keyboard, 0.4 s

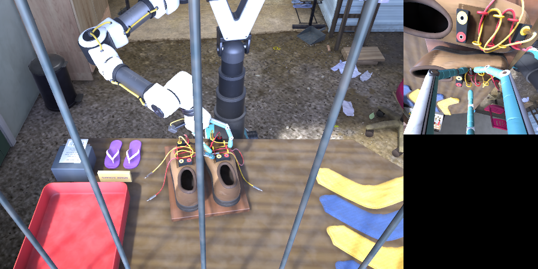R 21 916 793, 31 95 -1, 22 -6 97, 48, tips 0 -15 199, 13 8 199, -52 30 200. Base. Camera 1835, -1 72 69, 100 2 0

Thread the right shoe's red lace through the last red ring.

> x9 thumb 0 6 0 index -7 -5 0
